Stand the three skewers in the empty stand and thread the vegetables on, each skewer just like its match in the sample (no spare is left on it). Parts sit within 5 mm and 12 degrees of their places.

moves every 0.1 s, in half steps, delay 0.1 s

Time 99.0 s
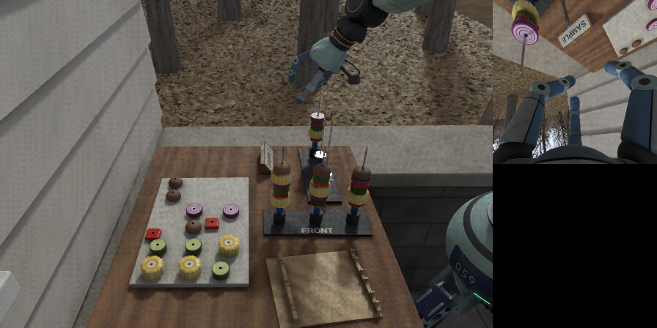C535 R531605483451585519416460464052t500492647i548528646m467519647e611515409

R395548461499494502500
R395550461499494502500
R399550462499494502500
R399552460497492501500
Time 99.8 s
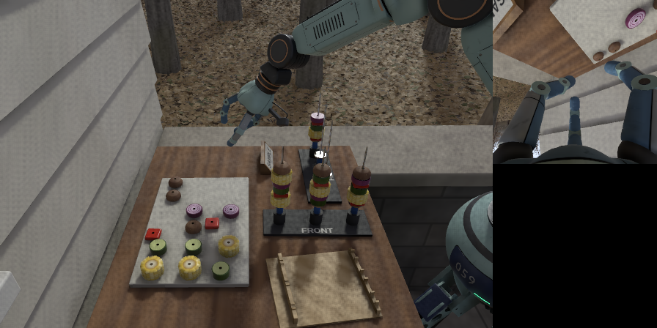C535 R487626466450585513419459457052t500492647i548528646m467519647e584532417

R400556464499494502500
R400558464
R402558465499496502500
R413556469
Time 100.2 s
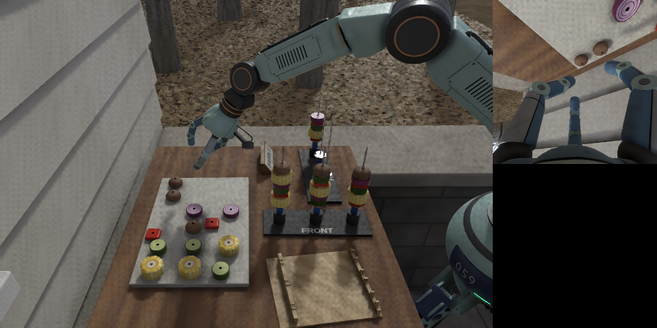C535 R465638457449586511421459455052t500492647i548528646m467519647e569548418

R429552473
R453540483499498502500
R475530492
R490518497
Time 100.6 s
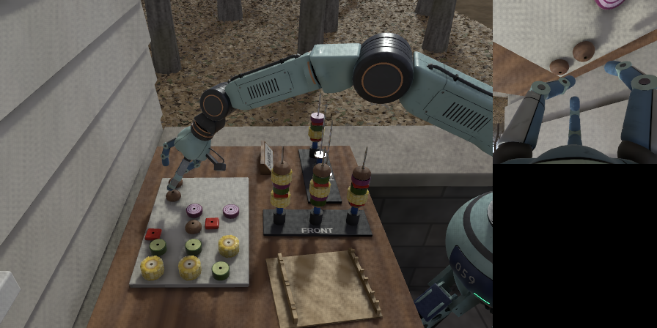C535 R449649451449585510422459453052t500492647i548529646m467519647e559567418

hold
hold
hold
hold
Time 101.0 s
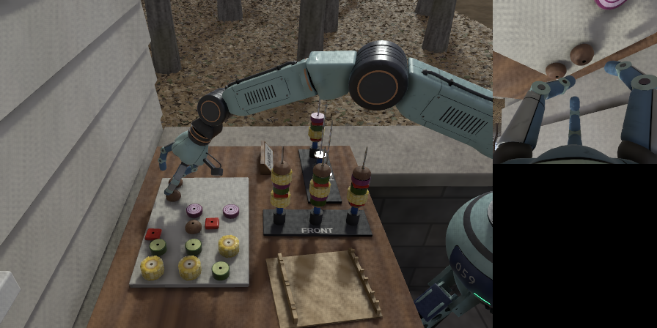C535 R448651451448585510422458453052t500492647i548528646m467519647e558568418

hold
R499512502
R499524502
R500532500
R500534500
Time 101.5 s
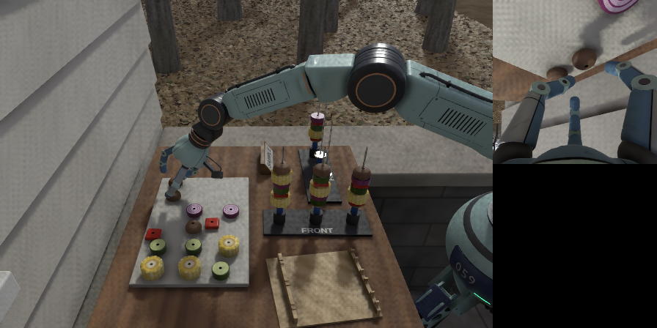C535 R448654451448585509422458453052t500492647i548528646m467519647e558569418

R500528500
R500520500
hold
R500502500
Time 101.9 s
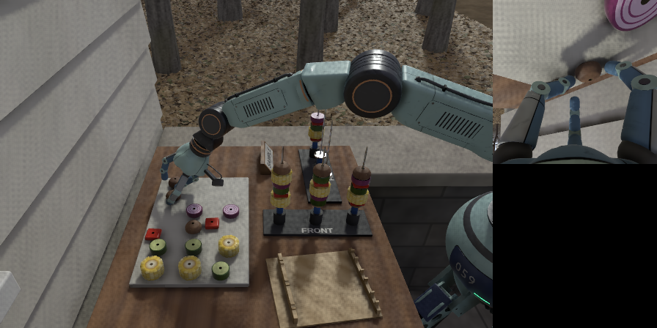C535 R448660451448585509422458453052t500492647i548528646m467519647e557572419

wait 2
Ri494496500
hold
Ri494496500
Ri495497500
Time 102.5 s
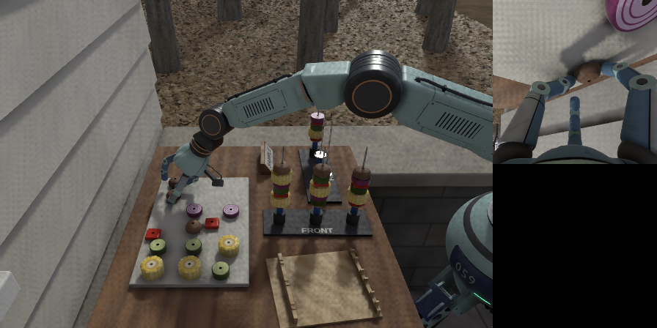C535 R448660451448585510422458453048t500492647i543525646m467519647e557572419

Ri495497500
Ri495496500
Ri495496500
Rt500501499
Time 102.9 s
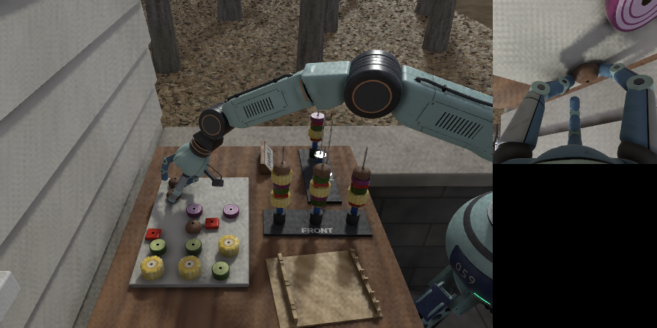C535 R448660451448585510422458453046t500491647i541524647m467519647e557572419

hold
Rt500502499
Rt500503499
hold
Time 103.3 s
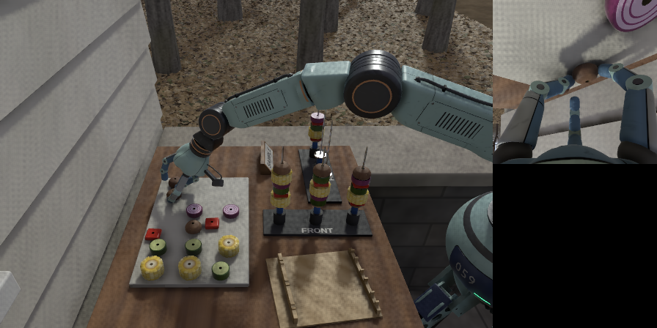C535 R448660451448585510422458453045t500491647i540523647m467519647e557572419

R500496500
R500478500
R504458501
R517446507
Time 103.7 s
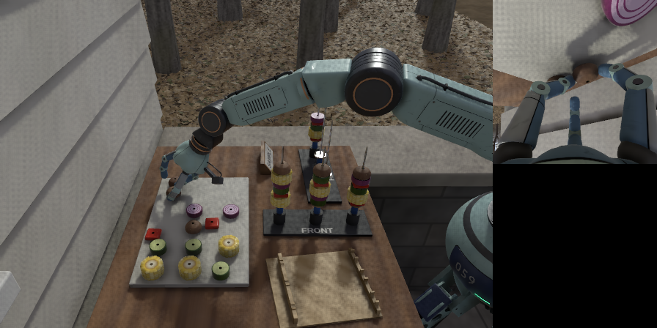C535 R448656451448585510422458453045t500492647i540523647m467519647e557571419

R534444517502502501500
R562440530501504498500
R585436542501504498500
R597438545500504500500
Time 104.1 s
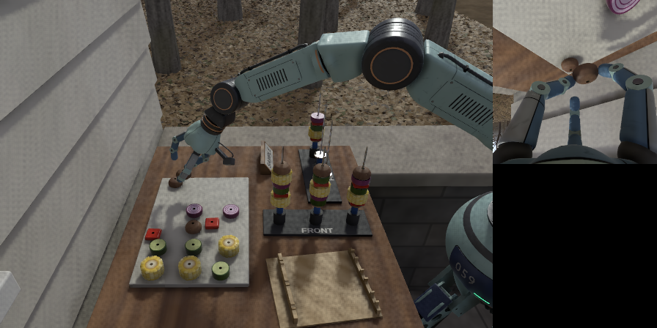C535 R458644456449585511421458454045t500492647i540523647m467519647e563558418

R602440549500504500500
R604444549501506498500
R604446549501506498500
R604446549501506498500
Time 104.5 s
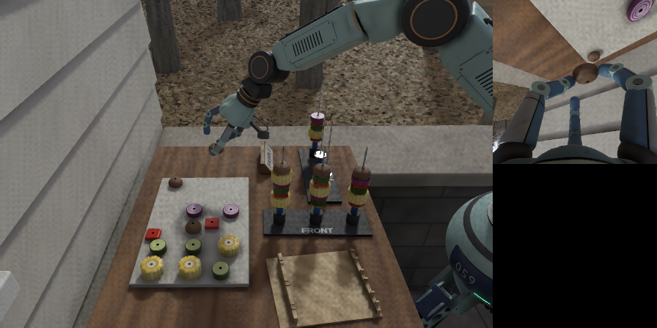C535 R480631467448585513420458457045t500492647i540523647m467519647e577539419

R604446549501506498500
R604448549501506496500
R603450551501506496500
R605450552501506498500
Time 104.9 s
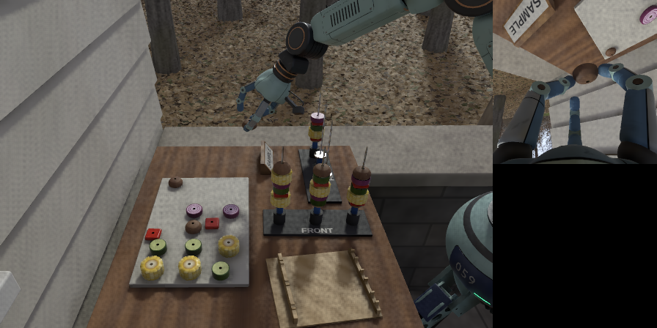C535 R506618479450585517418459460045t500492647i540523647m467519647e595524417

R605450552501506498500
R606450550501506498500
R606450550501506498500
R603452551501506498500
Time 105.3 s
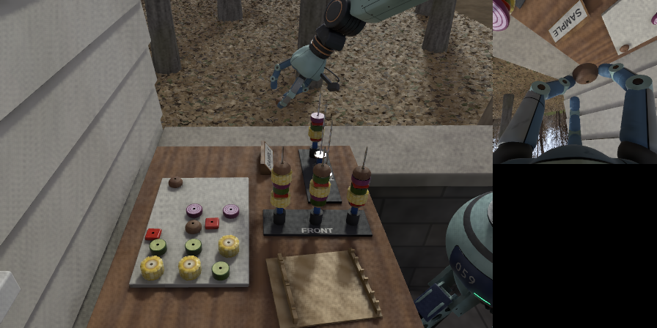C535 R528607490451585519416459464045t500492646i540523647m467519647e608517414

R601456551
R585466542501504498500
R567476534
R543492522
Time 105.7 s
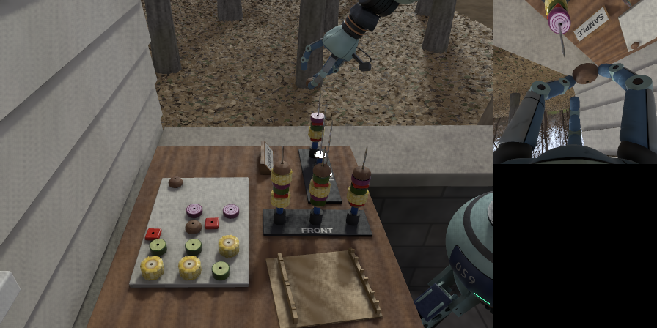C535 R545599498451585520415460466045t500492646i540523647m467519647e614515413

R523504514
R509506505
hold
hold
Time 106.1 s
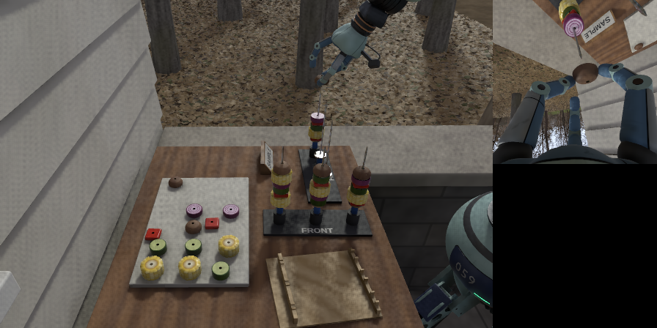C535 R550599500452585521415460466045t500492646i540523647m467519647e615514414

hold
R499510502
R501520503
R500524500
R500524500
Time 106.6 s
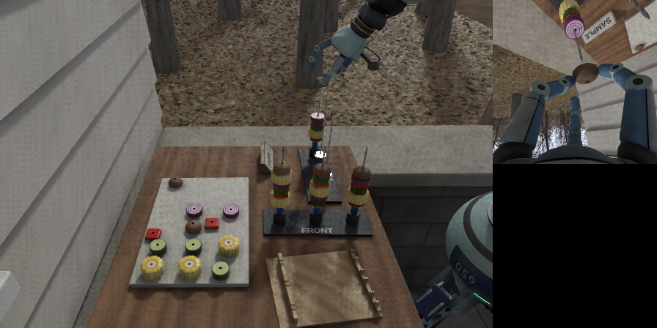C535 R550601501452585521415460466045t500492646i540523647m467519647e615514414

R500522500
R500516500
R500508500
hold
